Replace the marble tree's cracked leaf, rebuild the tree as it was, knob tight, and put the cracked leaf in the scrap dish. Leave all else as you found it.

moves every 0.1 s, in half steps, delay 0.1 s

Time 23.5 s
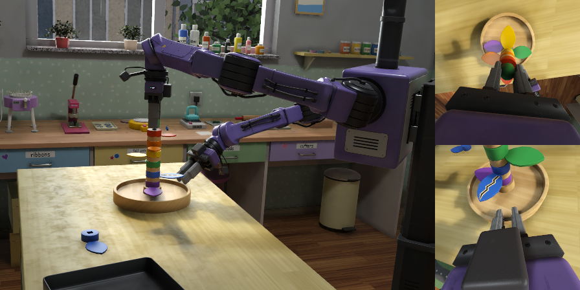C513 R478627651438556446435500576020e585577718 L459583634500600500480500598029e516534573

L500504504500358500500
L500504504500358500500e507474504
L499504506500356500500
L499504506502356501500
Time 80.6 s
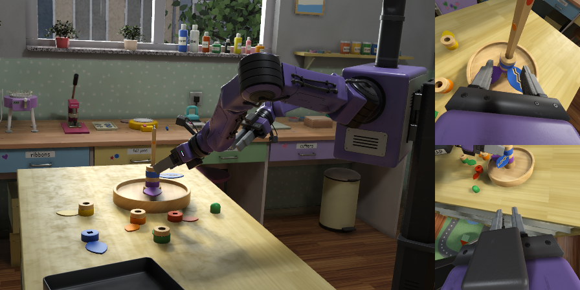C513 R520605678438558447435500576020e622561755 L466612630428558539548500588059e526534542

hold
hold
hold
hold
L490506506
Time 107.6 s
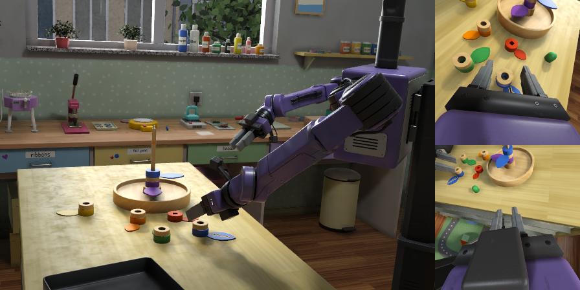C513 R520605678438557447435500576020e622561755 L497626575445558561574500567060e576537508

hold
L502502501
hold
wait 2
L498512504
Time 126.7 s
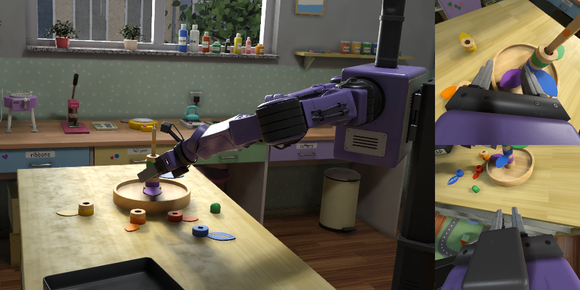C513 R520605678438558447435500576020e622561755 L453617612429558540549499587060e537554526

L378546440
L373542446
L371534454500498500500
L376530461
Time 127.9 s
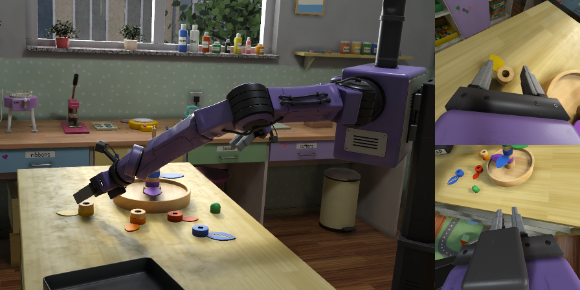C513 R520605678438558447435500576020e622561755 L418626598428557539548500588060e522551546

hold
L499522502
L495540502
L492554503
L492552503
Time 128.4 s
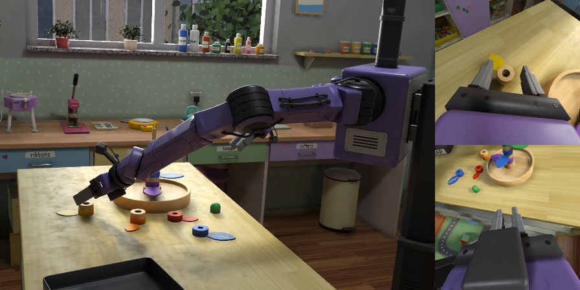C513 R520605678438557447435500576020e622561755 L417630599428557539548500588060e521555547

L495536502
hold
L501506498
hold
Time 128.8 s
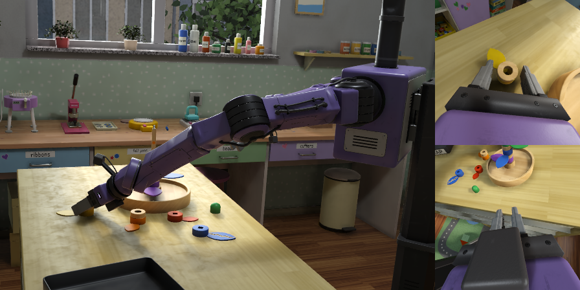C513 R520605678438558447435500576020e622561755 L416635599428557539548500588060e521558549

hold
L500502500500500500495
hold
L500502500500500500495
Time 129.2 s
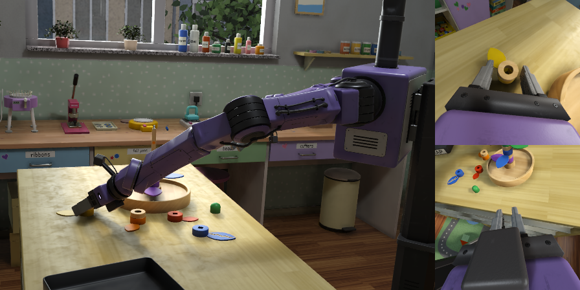C513 R520605678438558447435500576020e622561755 L417635599428558539548500588055e521559549

hold
L500502500500500500495
hold
L500502500500500500495
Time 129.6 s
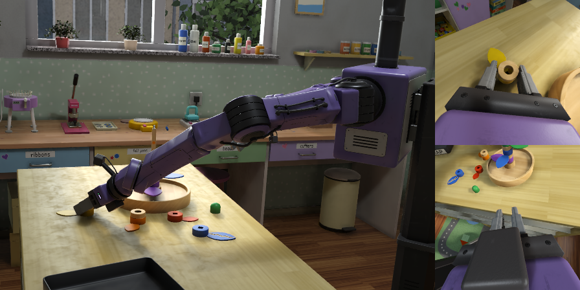C513 R520605678438557447435500576020e622561755 L417635599428557539548500588045e521558549

L502502501
L502502501500500500495
hold
L500502500500500500495
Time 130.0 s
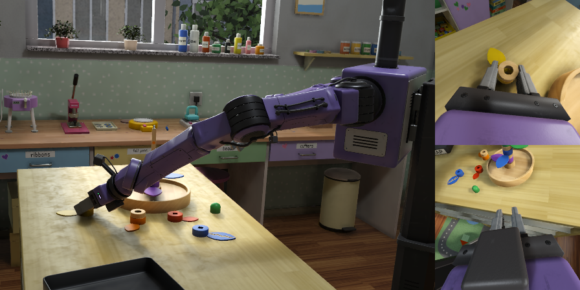C513 R520605678438557447435500576020e622561755 L417635599428558539548500588041e521558549

hold
hold
hold
L500488500
L502468501501500503500
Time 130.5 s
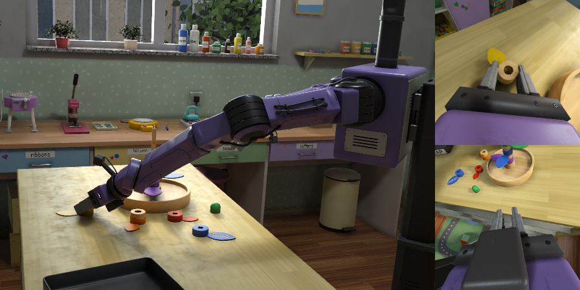C513 R520605678438558447435500576020e622561755 L417635599428558539548500588041e521558549

L502434501504500506500
L505406503506500510500
L516392508506502510500
L532392516505502509500
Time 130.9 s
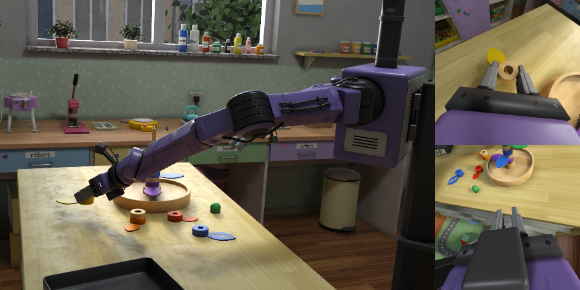C513 R520605678438557446435500576020e622561755 L417622599426554540548500588041e524554542

L548398521e542476438
L557404526
L560408527
L562410528
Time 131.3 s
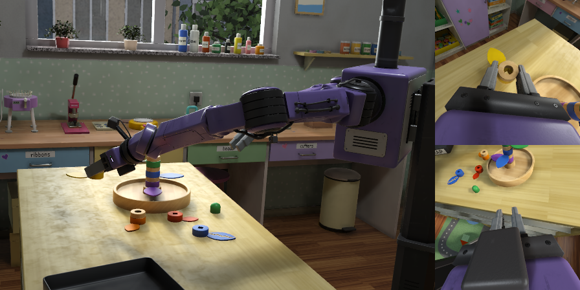C513 R520605678438557446434500576020e622561755 L425605602425551541548500588041e530550532

L564412529
L564412529
L565412527
L563412526
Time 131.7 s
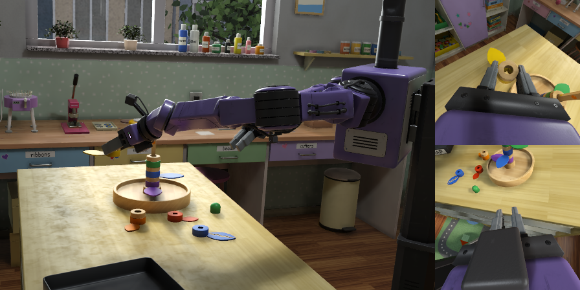C513 R520605678438557446434500576020e622561755 L436590607425551541548500588041e536548526

L561412526500502500500
L558416526
L549430522
L536448518
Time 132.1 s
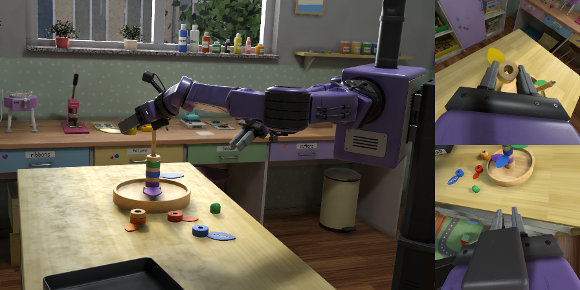C513 R520605678438557446435500576020e622561755 L445576611425551542549500587041e540547523

L522472511
hold
hold
hold
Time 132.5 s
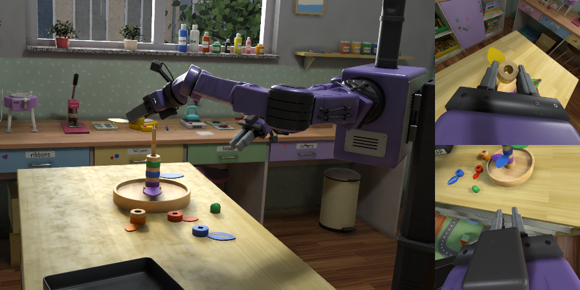C513 R520605678438557447435500576020e622561755 L448572612425551542549500587041e540547522

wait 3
L505502512501500498500
L511502528499500497500
L525502559498500495500
L534502584496500494500
L541504603495498493500e448472555
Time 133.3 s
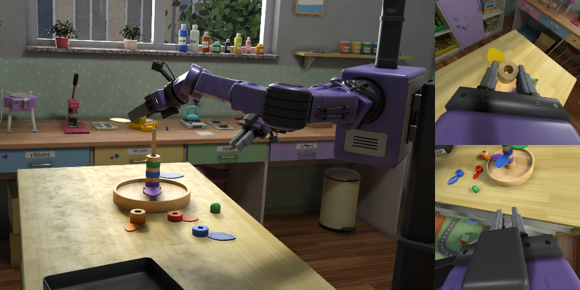C513 R520605678438558447435500576020e622561755 L450572617426553542549500587041e537544526

L543508603495498493500
L534520584496500494500
L524530554
L512536526
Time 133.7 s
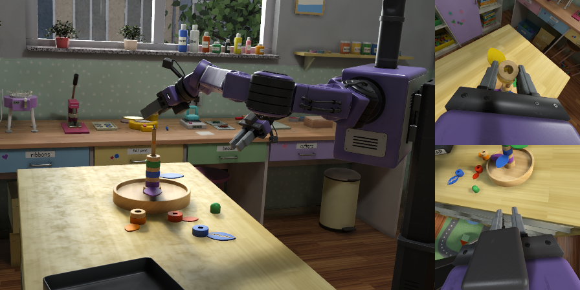C513 R520605678438557447435500576020e622561755 L456574633428557540548500588041e529541535

L505536509
L502534501
L502534501
L502536501
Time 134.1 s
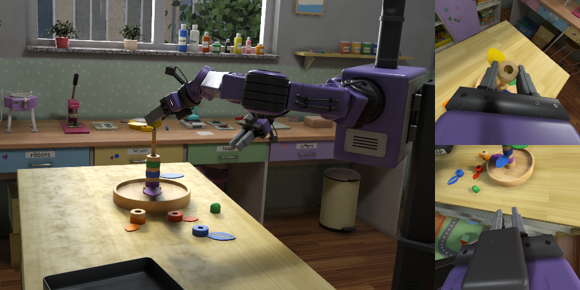C513 R520605678438558447435500576020e622561755 L457579635428557540549500587041e529542536

L500542500
L500560500
L500582500
L500586500
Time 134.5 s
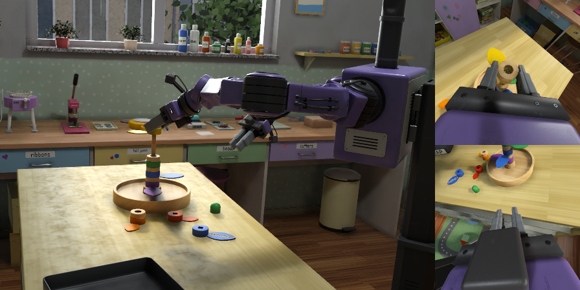C513 R520605678438557447435500576020e622561755 L457587635428557540549500587041e528543536

L500580500
L500560500
L503542499
L503524499
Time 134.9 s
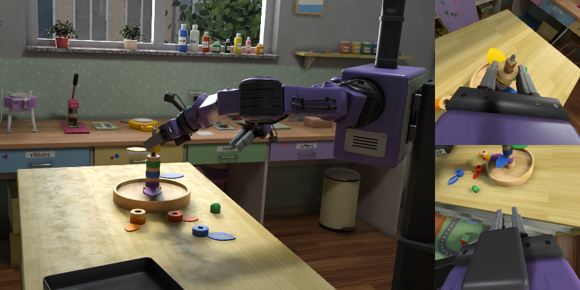C513 R520605678438558447435500576020e622561755 L457599635428557540549500587041e526546538

hold
hold
hold
L500502500500500500519
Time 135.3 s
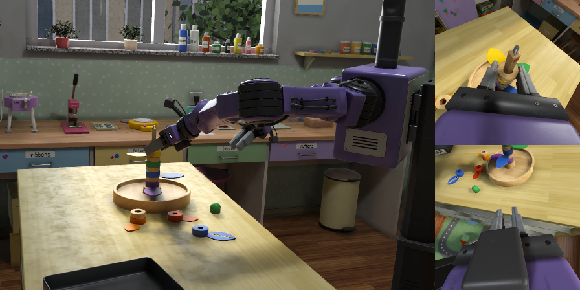C513 R520605678438557447435500576020e622561755 L457601635428557540549500587041e526546538

hold
hold
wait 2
Le499492502
Le496470512
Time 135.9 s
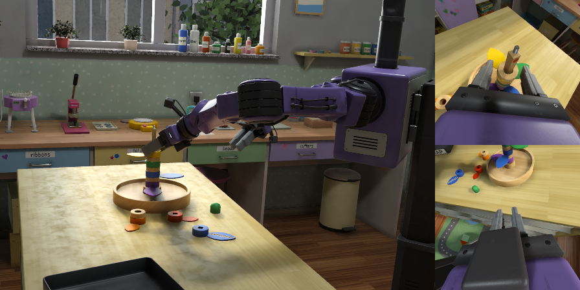C513 R520605678438557447435500576020e622561755 L457601635428557540549500587060e526546538

Le497454516
Le497442521
L500500500e497440525
Le497438528
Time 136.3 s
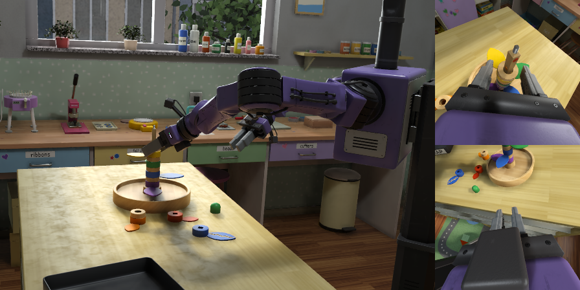C513 R520605678438557446435500576020e622561755 L457601635428557540549500587060e526538541

Le498436532
L501502498e501436534
L512498495e507448517
L523494485e515470492
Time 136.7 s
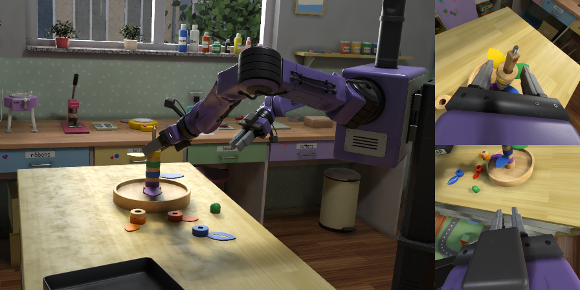C513 R520605678438558447435500576020e622561755 L458601635428557540549500587060e526529546

L540494464e529496454
L547498441500504500500e544518424
L533522420500512500500e556542405
L507546405500520500500e561560403
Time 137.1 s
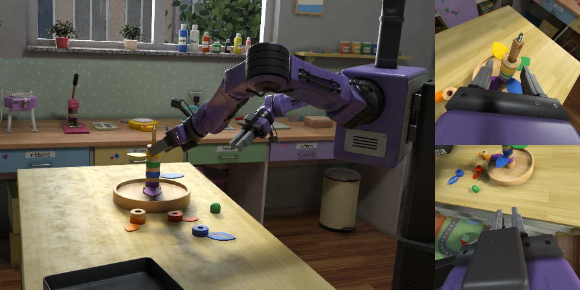C513 R520605678438557446434500576020e622561755 L464600627429557541550500586060e532530536

L484568396498524499500e561568412
L473578393500526500500e554562431
L473580393500526500500e544542451
L473580393500526500500e530522470
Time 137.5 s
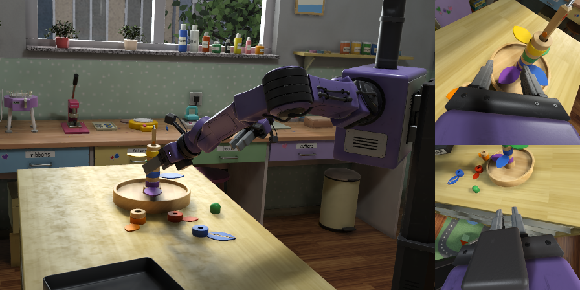C513 R520605678438557446435500576020e622561755 L461611610436557551562500578060e541540523

L474578394500526500500
L474576398500526500500
L477562415500520500500e493500505
L484546437498514499500
